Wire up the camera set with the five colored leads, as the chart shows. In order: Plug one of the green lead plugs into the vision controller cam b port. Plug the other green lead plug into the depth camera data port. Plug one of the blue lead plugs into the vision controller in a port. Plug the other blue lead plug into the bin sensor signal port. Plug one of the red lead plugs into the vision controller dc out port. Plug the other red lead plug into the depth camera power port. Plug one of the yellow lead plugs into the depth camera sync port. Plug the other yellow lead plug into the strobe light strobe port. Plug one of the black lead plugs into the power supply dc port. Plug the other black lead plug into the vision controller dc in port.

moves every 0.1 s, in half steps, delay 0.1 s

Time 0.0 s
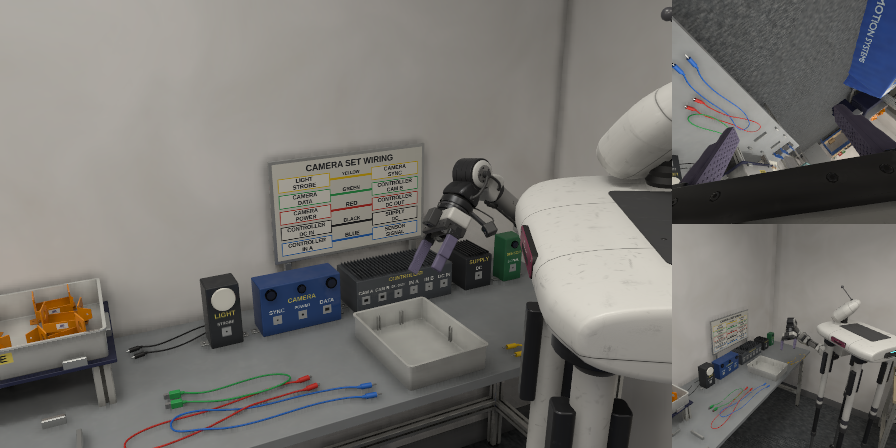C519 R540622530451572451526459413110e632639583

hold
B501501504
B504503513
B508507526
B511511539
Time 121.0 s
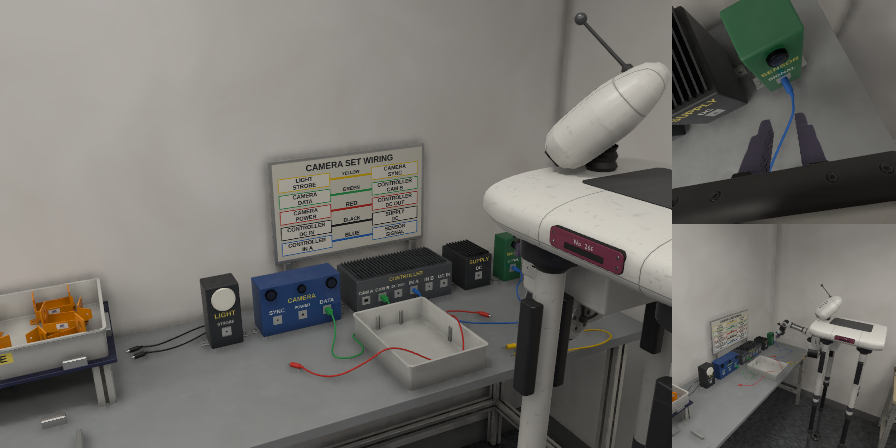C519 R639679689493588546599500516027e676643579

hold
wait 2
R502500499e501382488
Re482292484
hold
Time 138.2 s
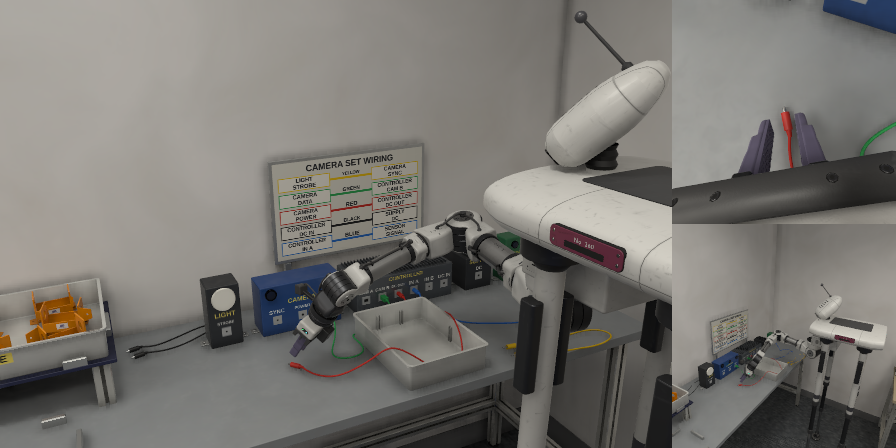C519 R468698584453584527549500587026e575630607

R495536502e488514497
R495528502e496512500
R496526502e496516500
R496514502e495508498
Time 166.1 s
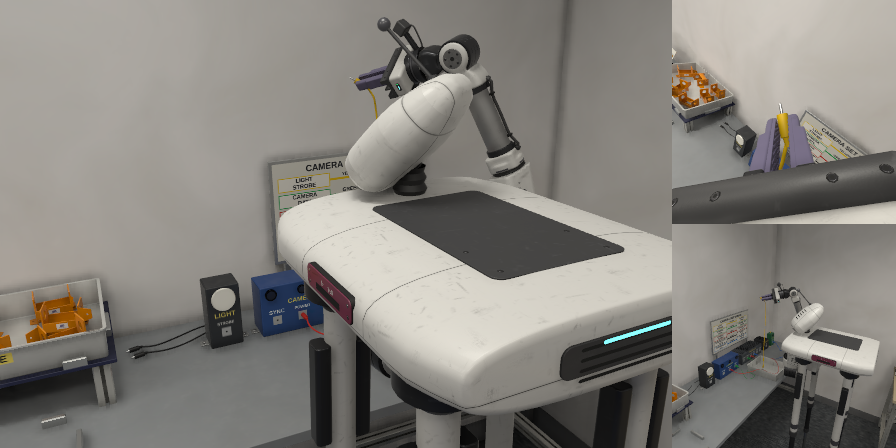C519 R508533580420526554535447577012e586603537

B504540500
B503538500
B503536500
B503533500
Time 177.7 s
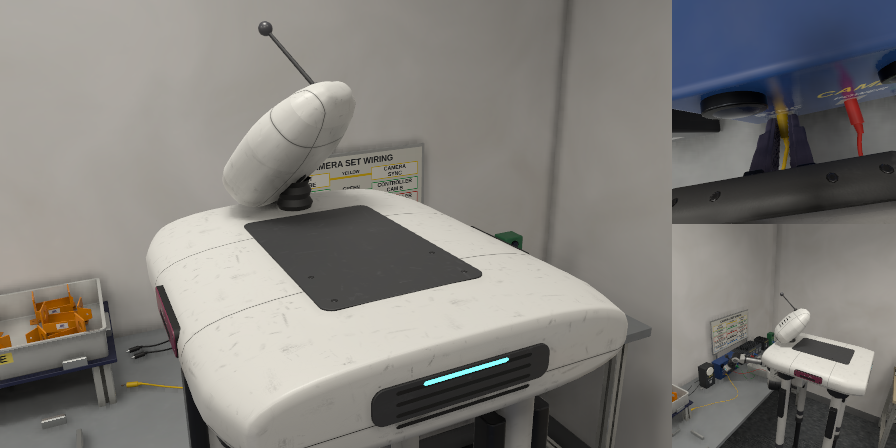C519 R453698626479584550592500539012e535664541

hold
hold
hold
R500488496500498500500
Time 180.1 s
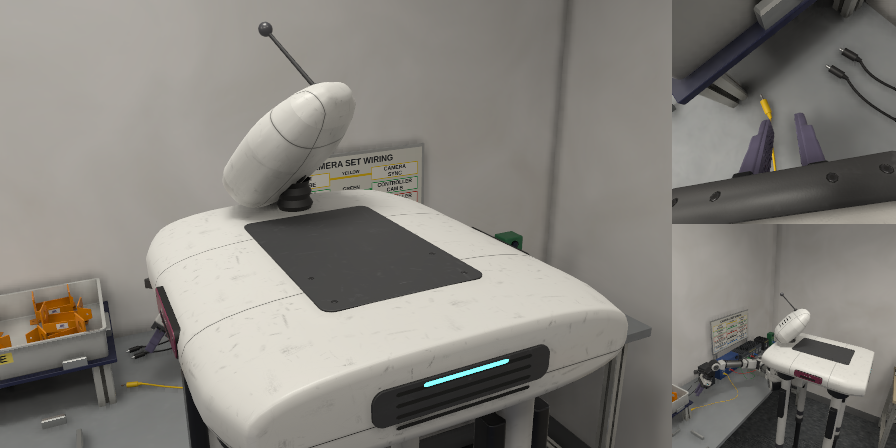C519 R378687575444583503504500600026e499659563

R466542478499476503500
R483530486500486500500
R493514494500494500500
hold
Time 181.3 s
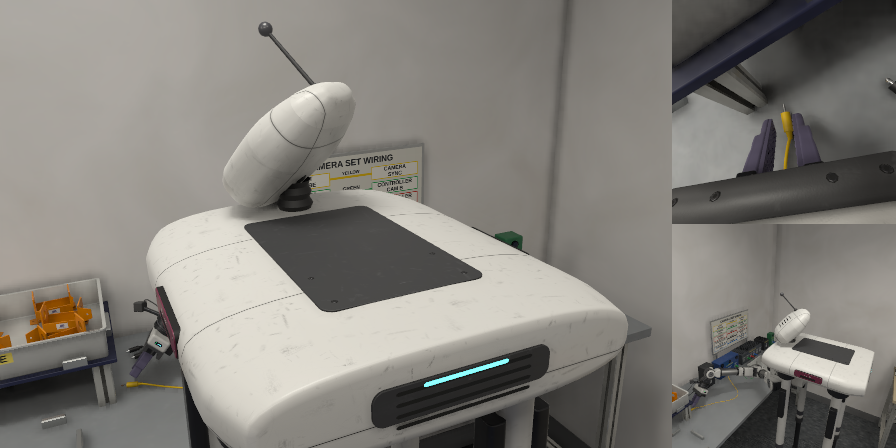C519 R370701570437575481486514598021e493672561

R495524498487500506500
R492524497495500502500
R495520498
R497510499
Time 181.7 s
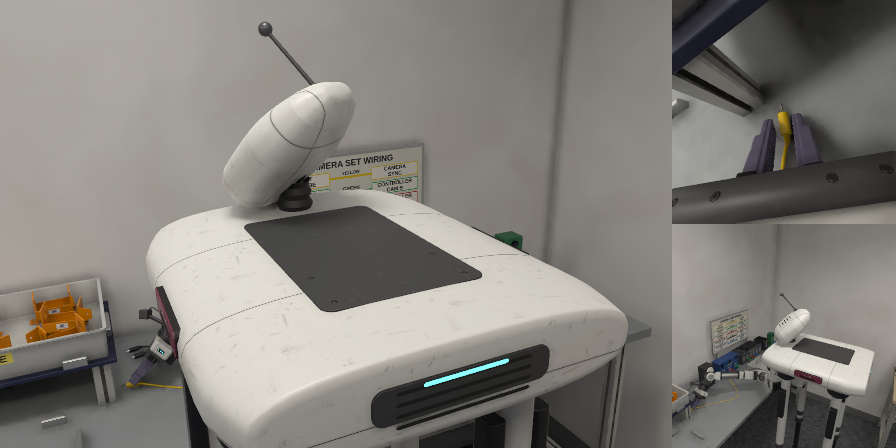C519 R368706569433570475486521597021e493678558

hold
R500500500500500500480
hold
hold
hold
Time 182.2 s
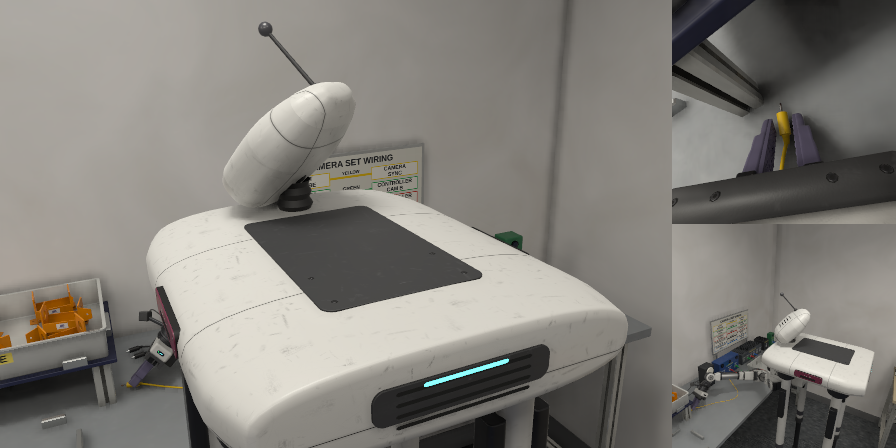C519 R368706569433570475486521597015e493679558

hold
hold
R500478500500504500500
R499452503502510499500
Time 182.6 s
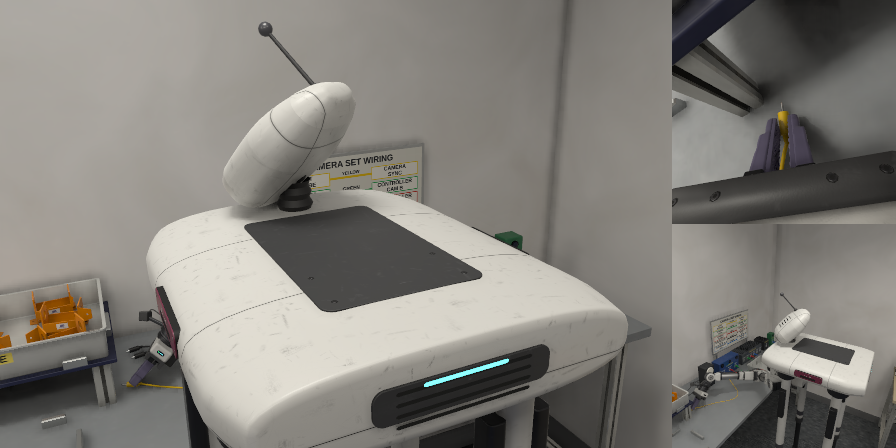C519 R368706569433570475486521597011e493679558

R503424507504518498500e512456517
R509412511504524500500e518450516
R524424520504530500500e532456508
R539446529504534500500
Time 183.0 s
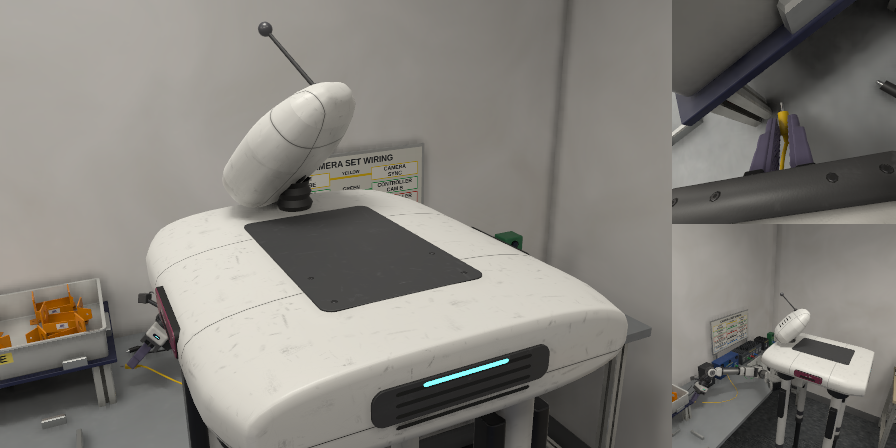C519 R369692571431571486498518598011e495671560

R554470537504536500500
R564488540505536498500
R567496542505536496500e555490482
R570500543505536496500e555488480
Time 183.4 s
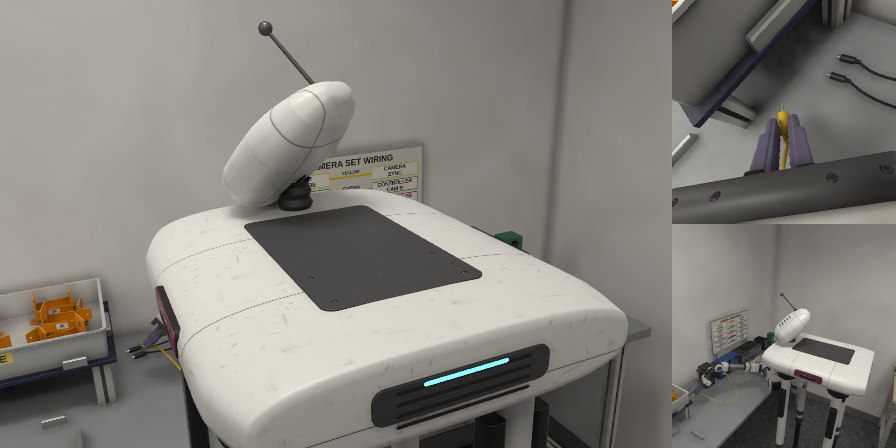C519 R380685578431572507524515596011e506668558

R570500543505536496500
R569500542505536496500
R569500542505536496500
R571500541505536496500e539496478
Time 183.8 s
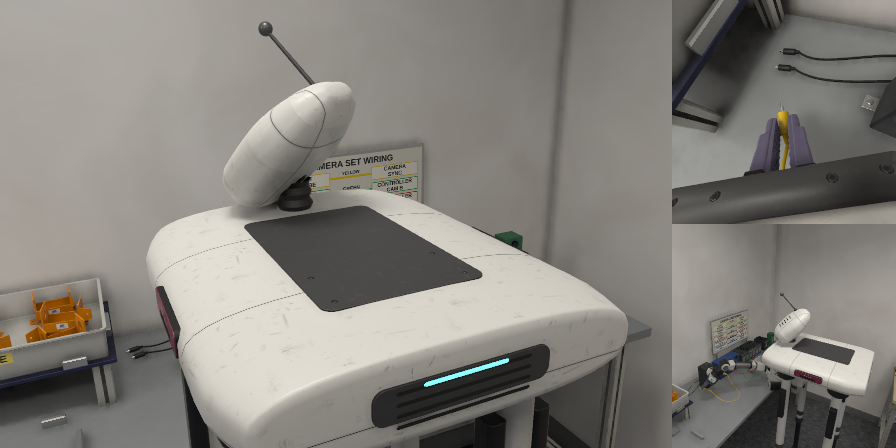C519 R395685587438573527550510586011e517666554

R571500541505536496500e535492480
R572502540504536494500e531494482
R572502540502536495500e528494483
R571504541502536495500
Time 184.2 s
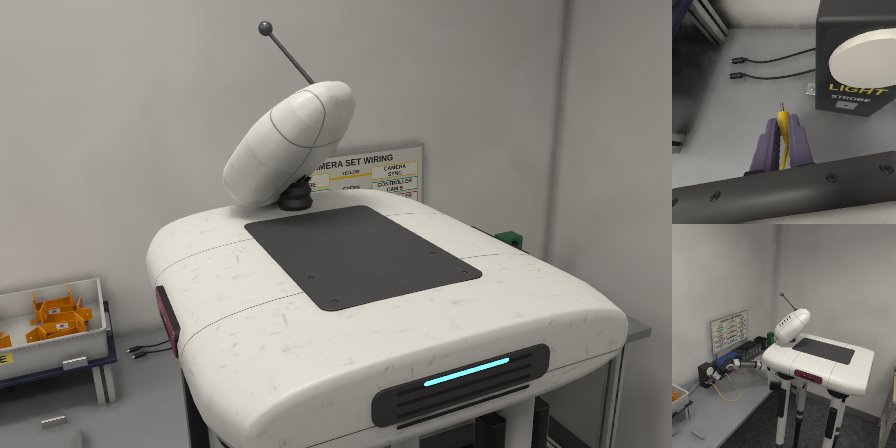C519 R410685596450574545571506570011e524666549

R567506538502534495500
R563512533502532495500
R551514526502526495500
R534512518500518496500e507494497
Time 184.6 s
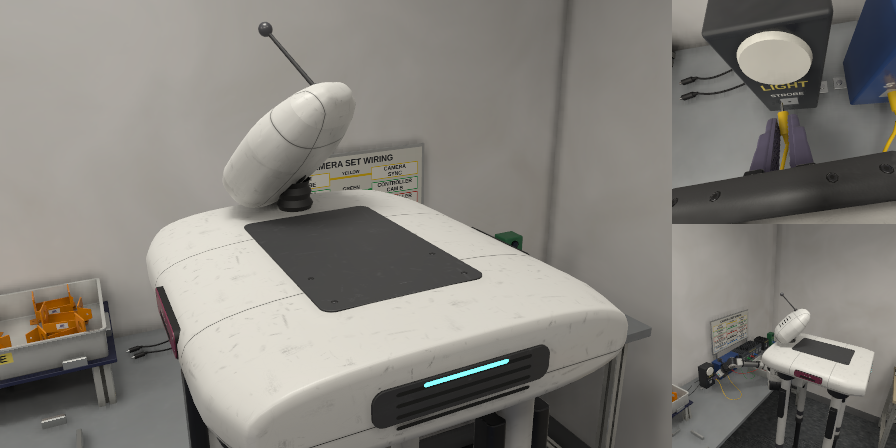C519 R423686604463574556585503552011e528666546

R517508510501510497500e504494498
hold
hold
hold
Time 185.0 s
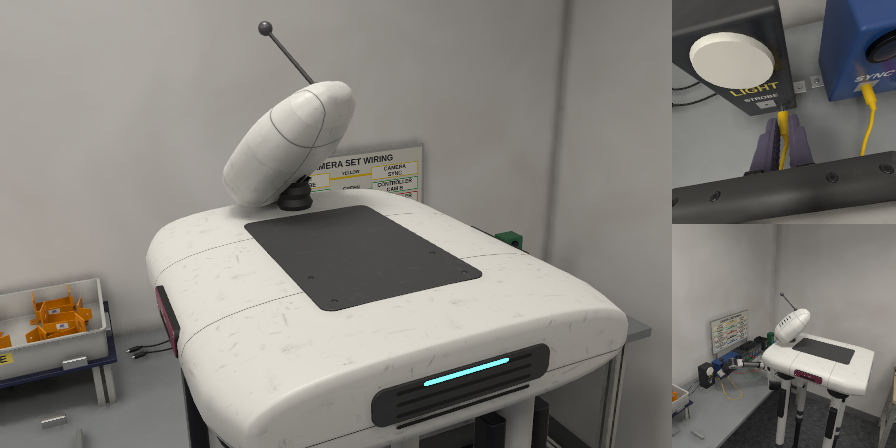C519 R429688607472575560591500542011e529666545

R488514499
R477530497
R470540496
R470540496
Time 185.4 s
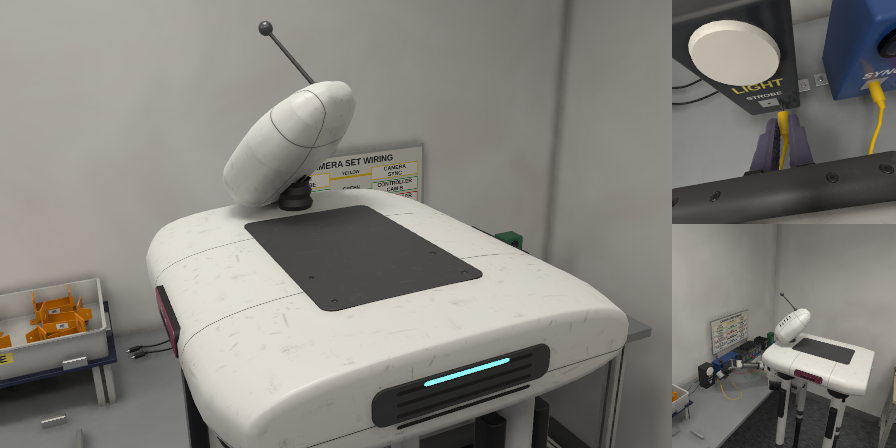C519 R427691607472575560591500542011e528667546

R477528502
R485516506
hold
R499500503
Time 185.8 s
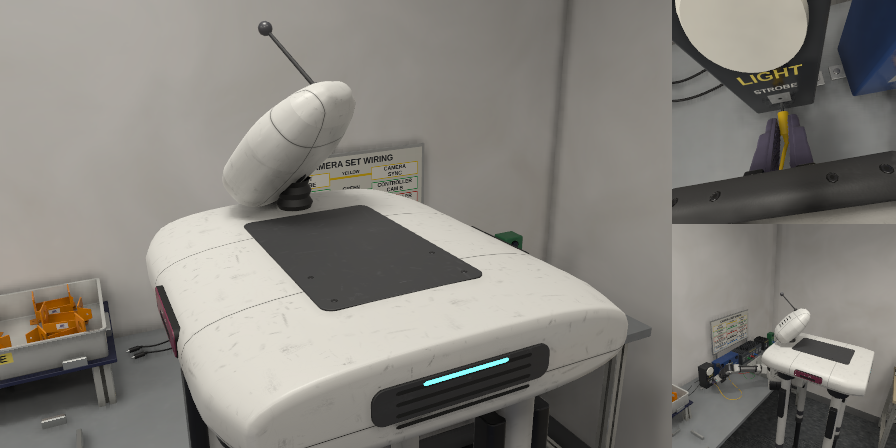C519 R422697607472575560591500542011e524671547

hold
hold
R499500503
R497498503
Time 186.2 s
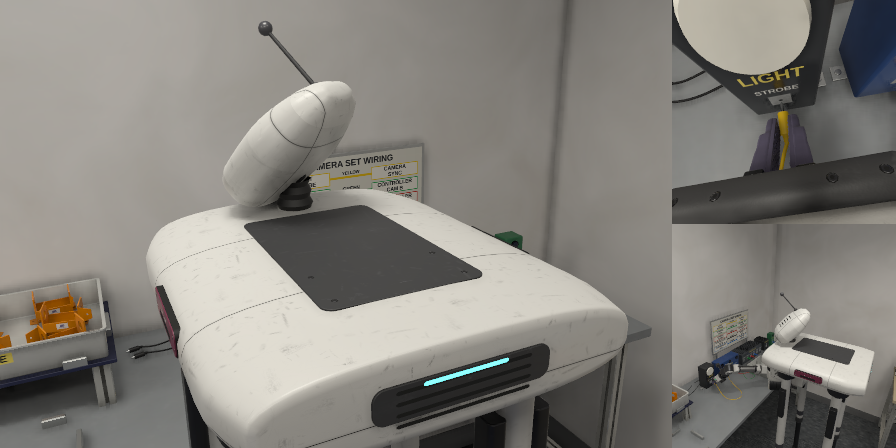C519 R422697608472575560591500542011e523671548

R497498508
R496500511e496494506
R495502513e494494507
R495502513e496494506
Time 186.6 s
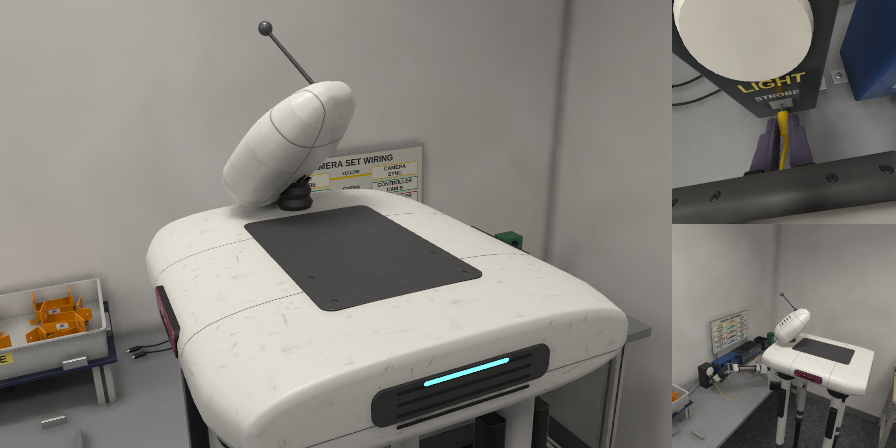C519 R421697609472575560591500542011e523670548

R494502516
R492502517
R490502517
R489502520
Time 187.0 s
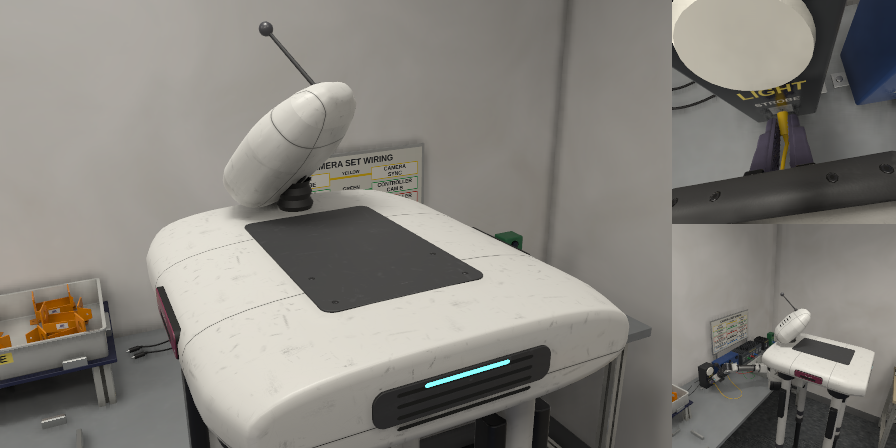C519 R421697611473576560591500542011e522669550

hold
R493502514
R494502511
R496500506
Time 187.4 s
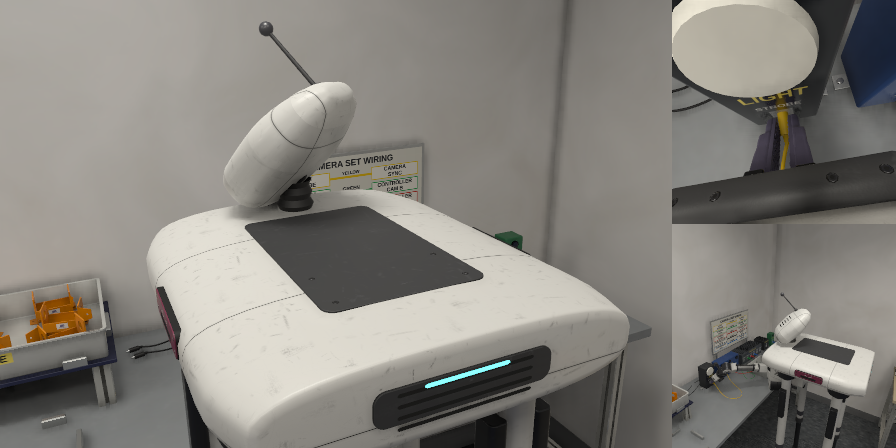C519 R420697611473576559591500542011e521669550

R496500502
R499500498
hold
hold
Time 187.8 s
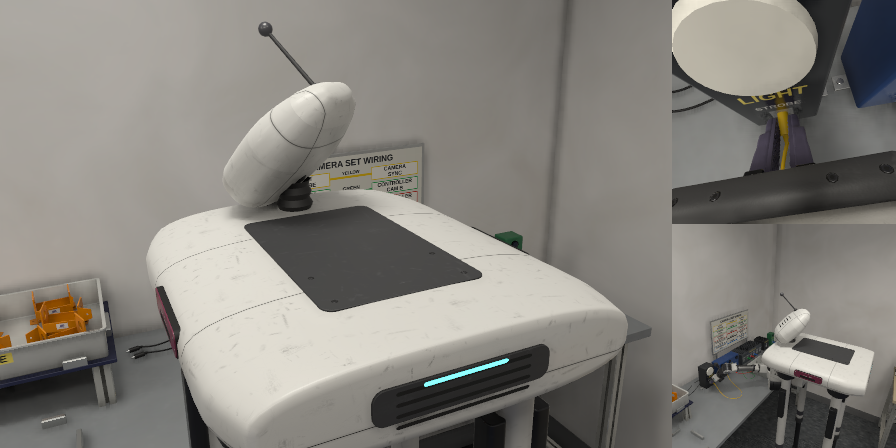C519 R420697611473575560591500542011e521670550

R499500498501500502515
hold
hold
hold
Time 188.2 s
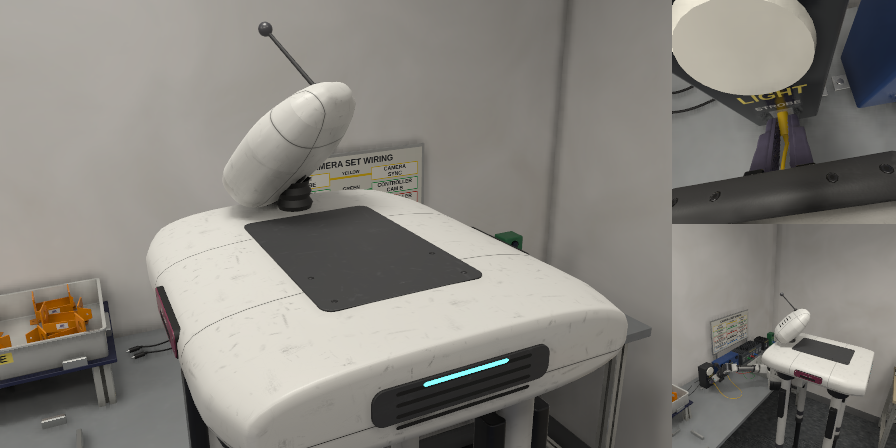C519 R420697611472574561591500541017e521670549

hold
hold
R500496500
R503476492
R503458483499498498500
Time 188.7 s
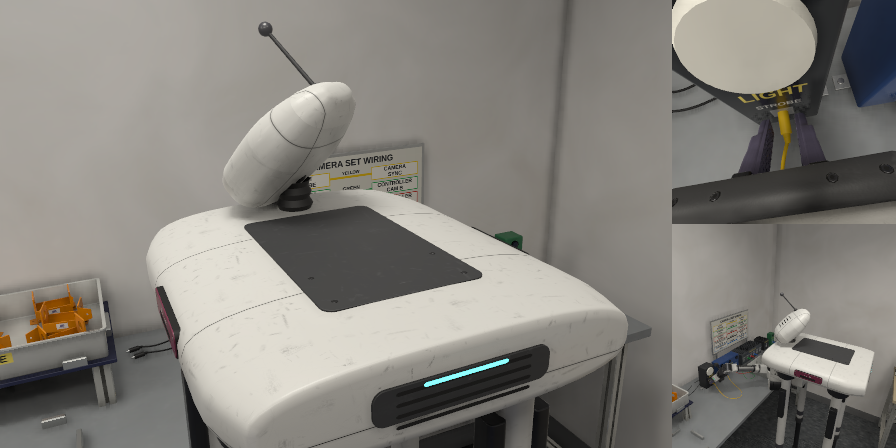C519 R420697611472574561591500542026e522670549

R490452474497486497500
R472456466494474496500e499462513
R462474469491468495500
R457490471490466493500
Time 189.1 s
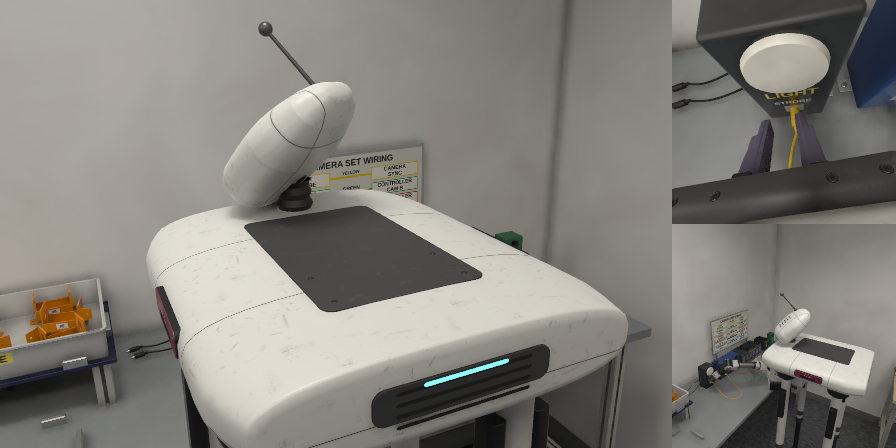C519 R419689607469576557588500548026e522664551

R453500473490464493500
R455502472490464491500
R455502472491464491500
R456500474492464492500
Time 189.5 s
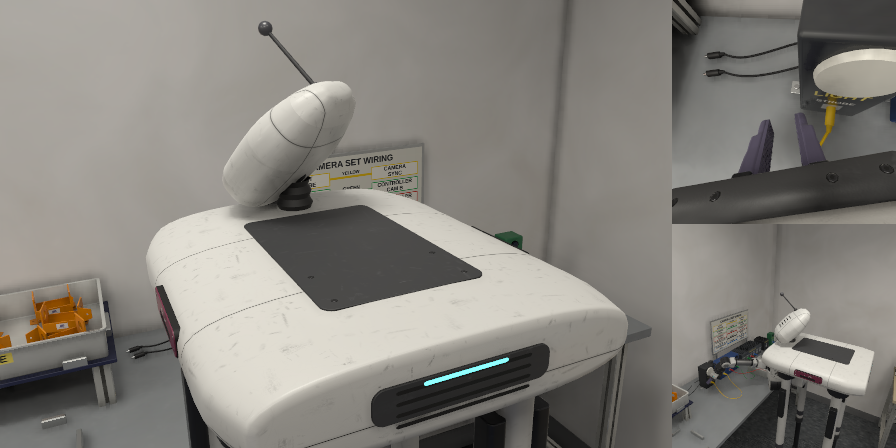C519 R409687599459582540570500571026e518661555

R456500474492464492500e468480521
R456502474493464490500
R457502473495464489500
R457500473495464489500
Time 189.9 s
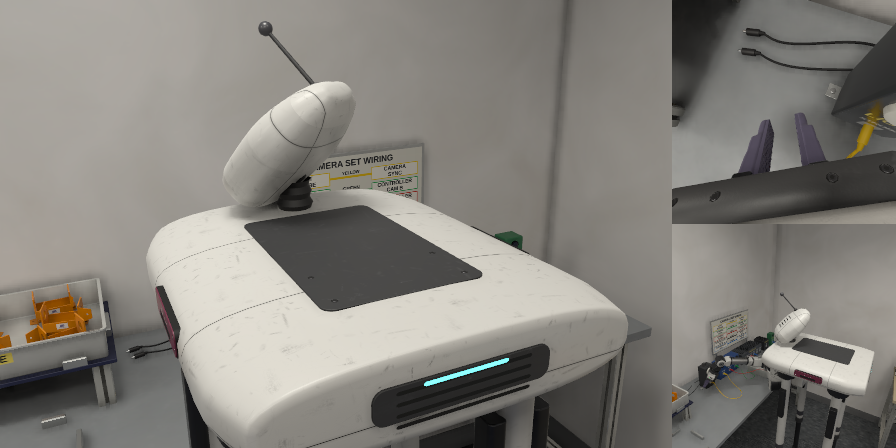C519 R399687593456587524548500588026e510657559

R457500473495464489500
R458502475497464488500
R460502478498464490500
R460502483500464489500
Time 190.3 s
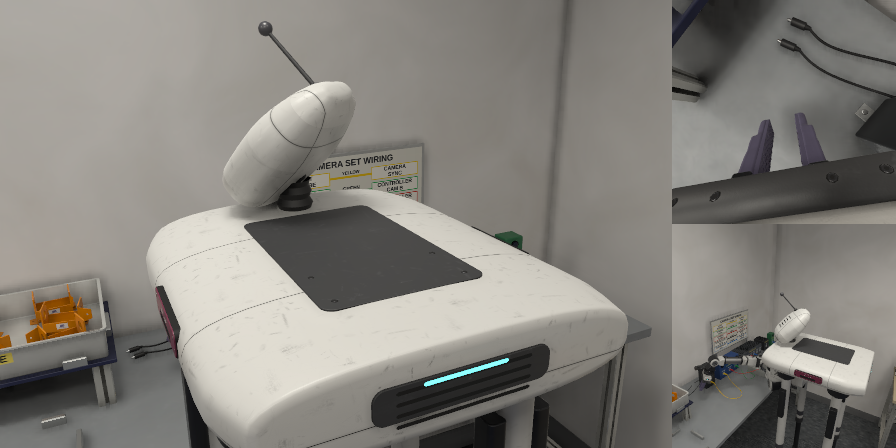C519 R390687588459591510523500597026e500654564

R460504489500464491500e447482515
R461504496500464491500
R462504508503464492500
R462506519504464494500
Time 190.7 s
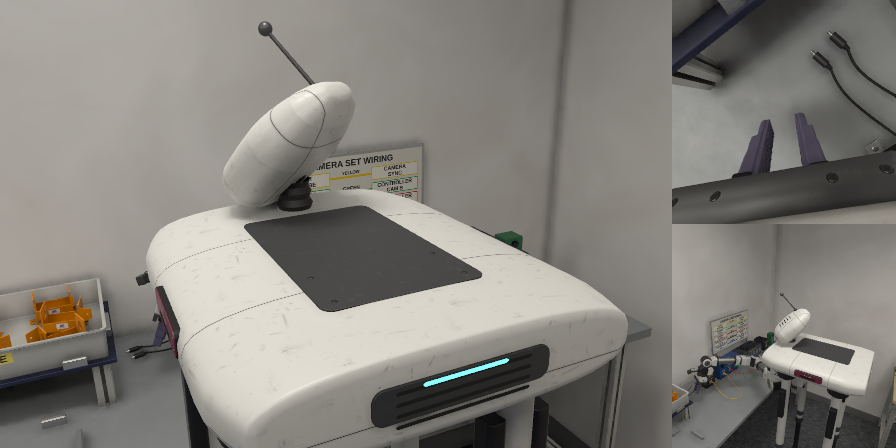C519 R381688585464593499495499600026e488650567

R463508534505464498500
R464510547506462499500
R464512553506462504500
R464516553505464506500e447500499
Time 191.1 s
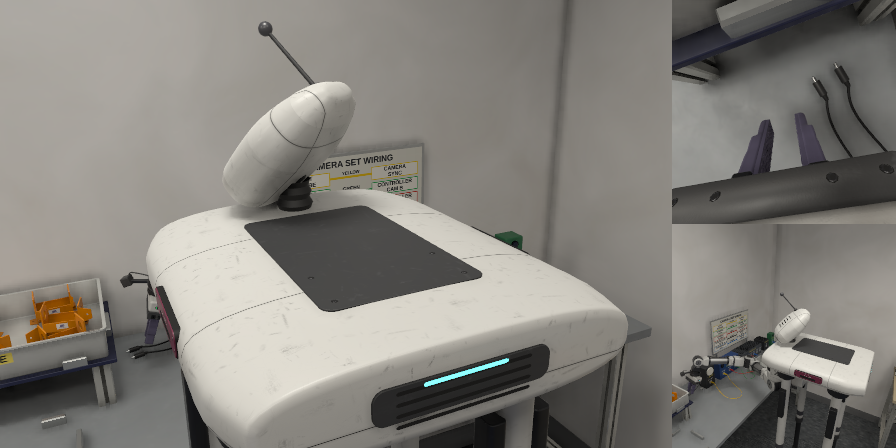C519 R373689592468595493468497595026e476650568

R465522544505468511500
R466526532503472516500
R473526518501478517500
R483520510499486513500
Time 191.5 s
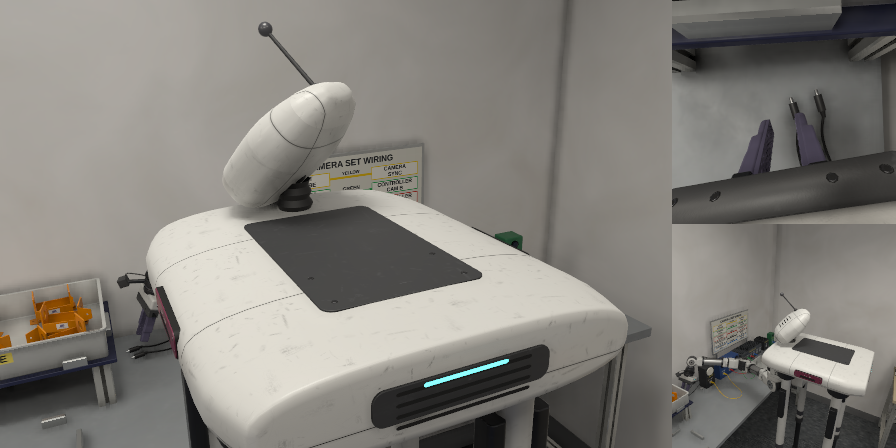C519 R365693601463592486446491584026e466652567

R491512504
hold
R500500500501500502500
hold
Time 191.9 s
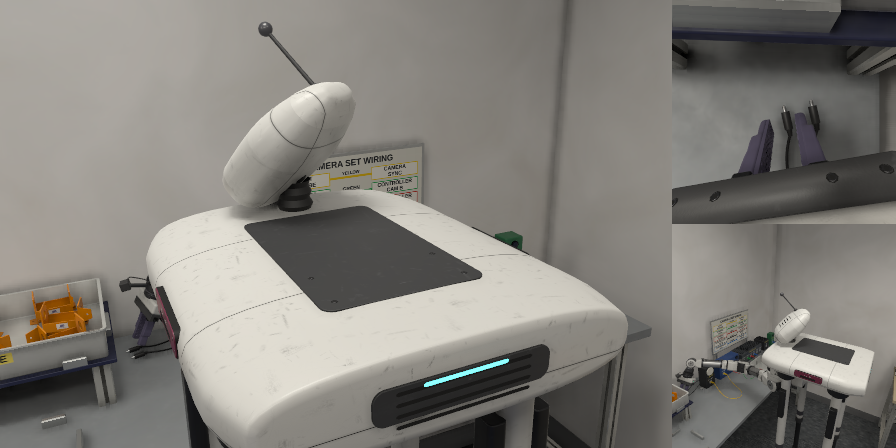C519 R362696602459589483441488580026e464655567

R500500500
hold
Re502474505
Re506450508
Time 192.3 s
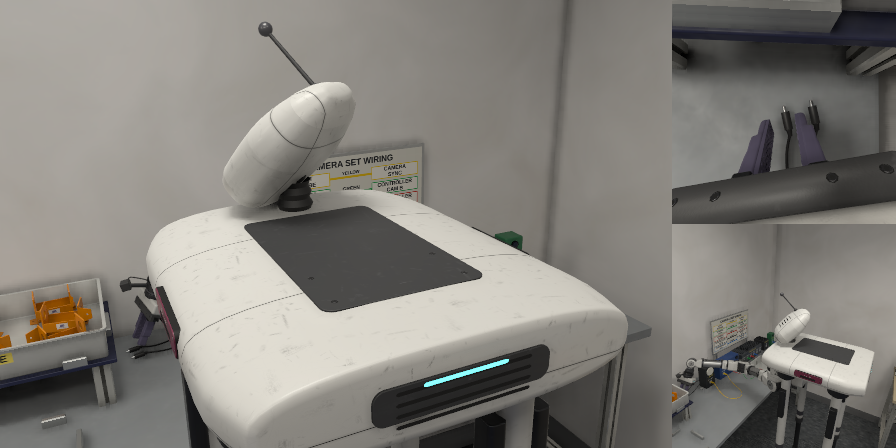C519 R362696602458589483441487580026e464655567

Re508440508
Re502440505
hold
R500498500
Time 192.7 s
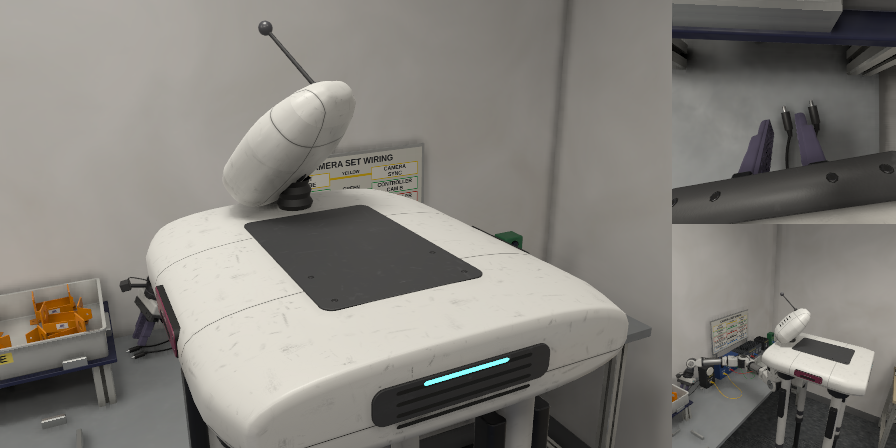C519 R362696602458589483441487580026e466643568

hold
hold
hold
hold
hold
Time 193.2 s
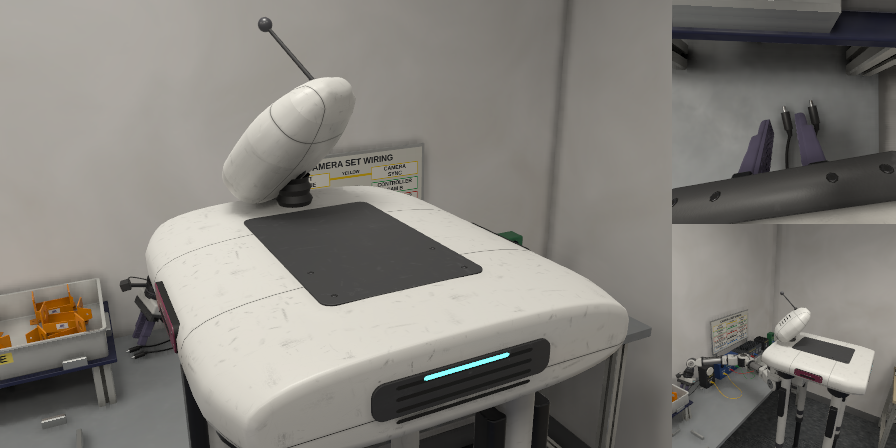C519 R362696602458589483441487580026e466642568

R496522502501498502494
R493542503
R493546503501498502500
R492538501501498502500
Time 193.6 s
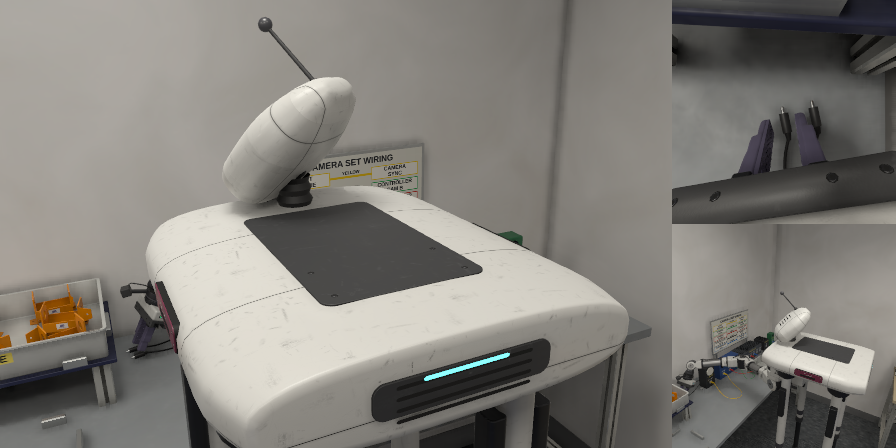C519 R362700603457589483441487580026e465645568

R493530499
R495526498
R497514499
hold
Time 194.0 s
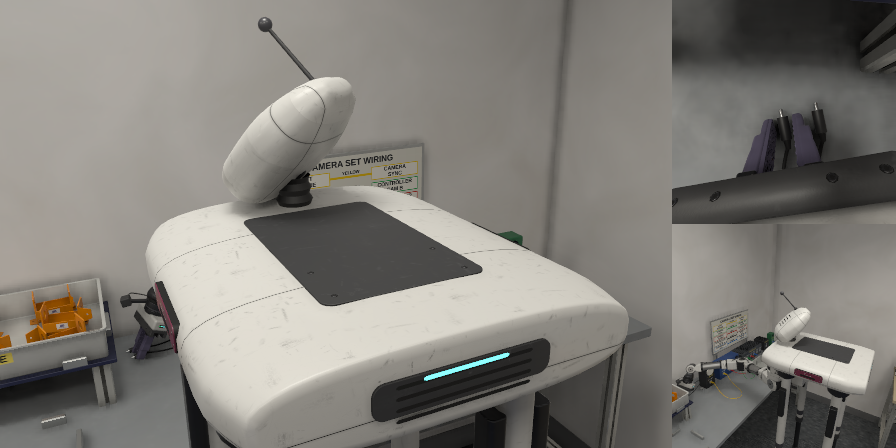C519 R360707603457588483440486579020e463649567

R499508498500500500480
hold
R498506501
hold
hold
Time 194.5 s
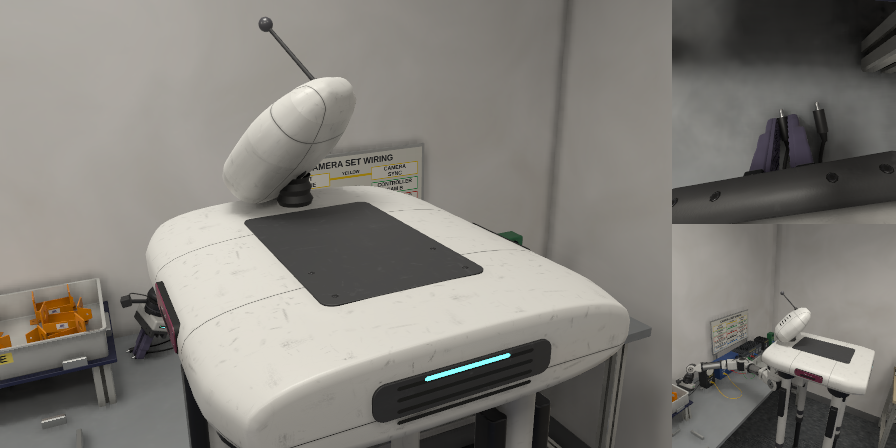C519 R360707602457589483440486579011e464650567

hold
R498482501502500499500e497482503
R498454501e500466504
R499420503503500497500e497450503
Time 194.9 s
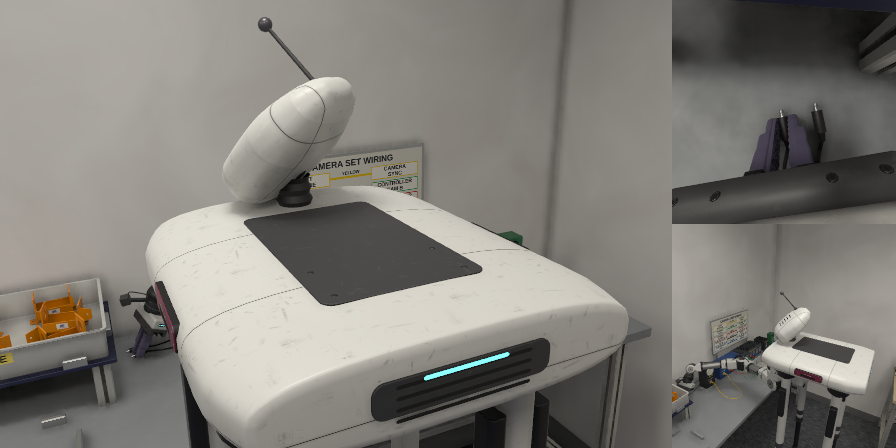C519 R360705603457589483440486579011e463648567

R501398502503502497500
R502390499501504497500
R503388501498506501500e508444499
R503386501495510504500e509440496
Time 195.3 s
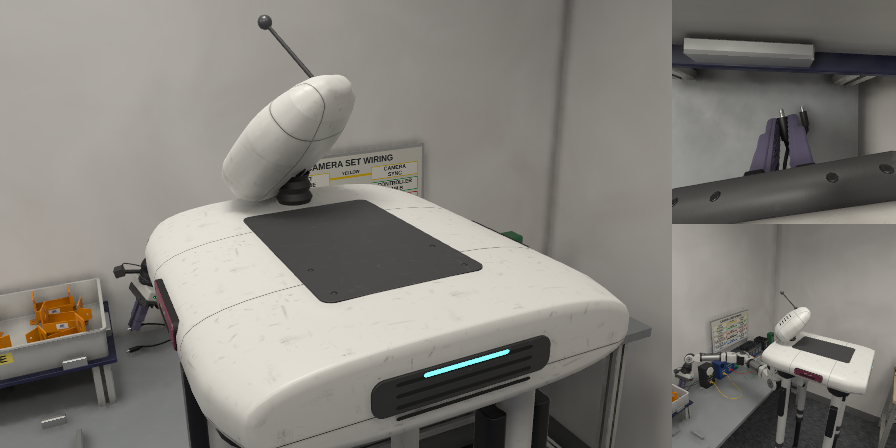C519 R360683603458590486442486580011e464638568

R503386503494514507500e513444494
R505388502493516510500e520458496
R505386502493518514500e521456497
R504388500493518514500e519456494
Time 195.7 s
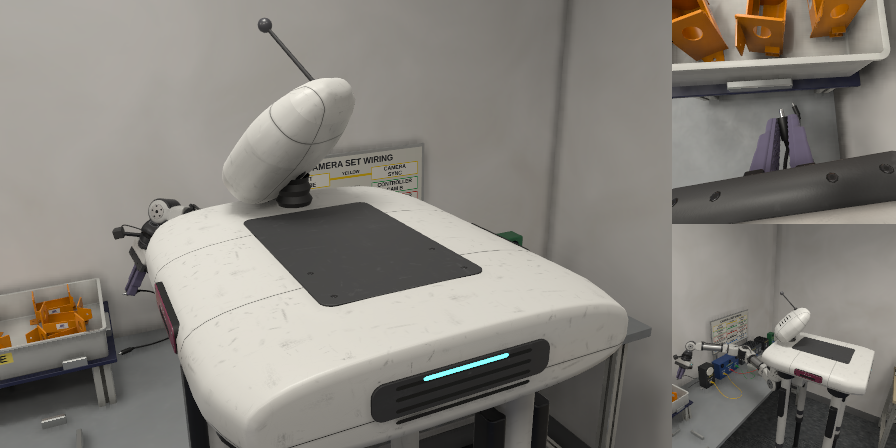C519 R361658603452586487451486586011e466626567

R505388502493518514500e516458493
R505386502495518513500e514458492
R505388502495518513500e511458491
R505388502496518515500e510454489
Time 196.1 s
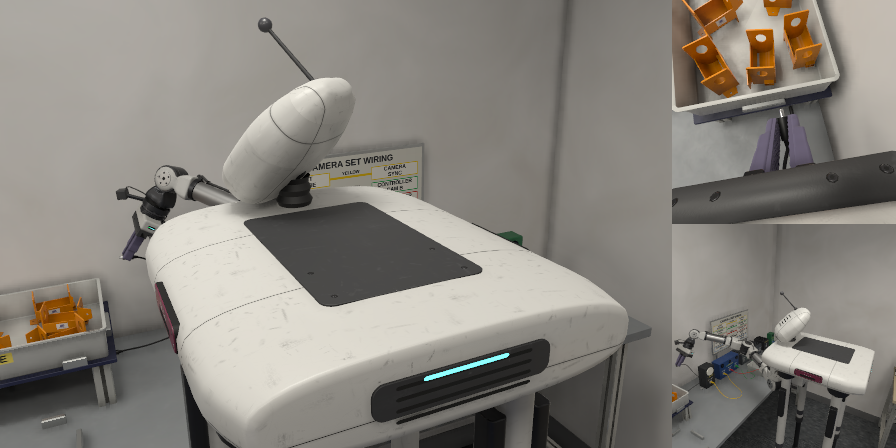C519 R363634603442581491465486593011e470616565

R506386504496518515500e508458488
R506386504496518515500e504456485
R503386503496516515500e501454482
R503386503498516514500e495464483
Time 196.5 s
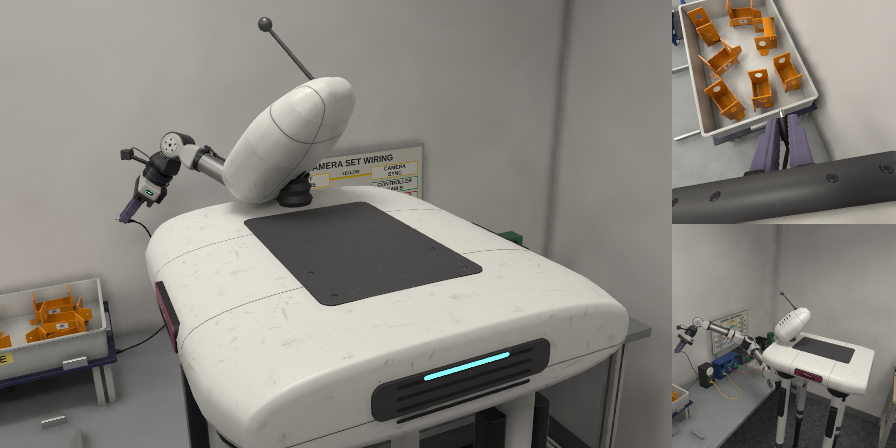C519 R364609604432574496479486597011e472607563

R505388502499518513500e488472488
R508388503500520515500e487480490
R513390501498520516500e488484492
R527402492500518515500e505490496
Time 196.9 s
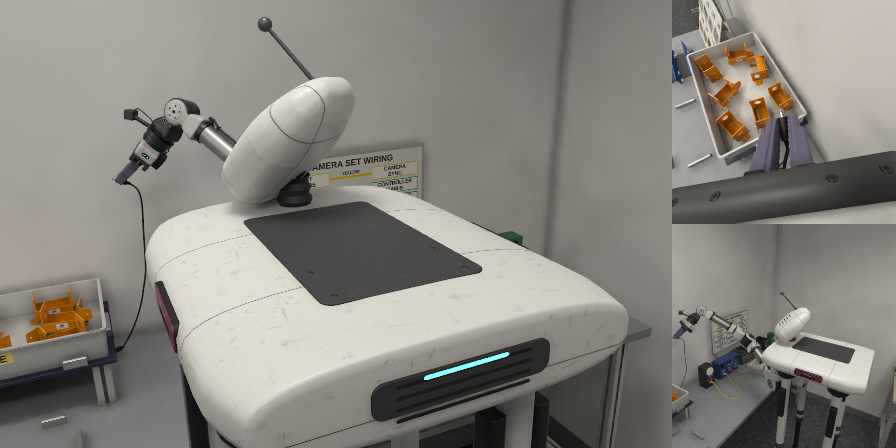C519 R365585604425566505494486599011e470600560

R544418485501516513500e530494498
R560438478501516513500
R569454469500514511500
R574468465501512508500
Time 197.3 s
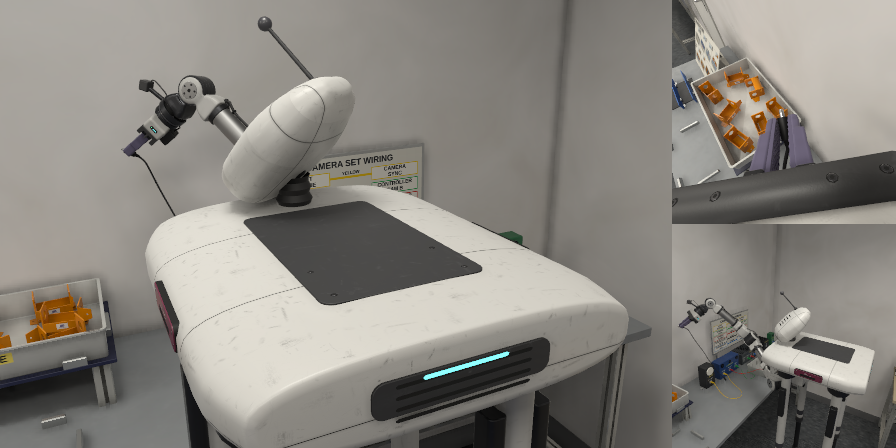C519 R376569600420558515508485599011e476598559

R576474464501510506500
R576478464501510506500e580502484
R576478464501510508500
R577478461503510507500
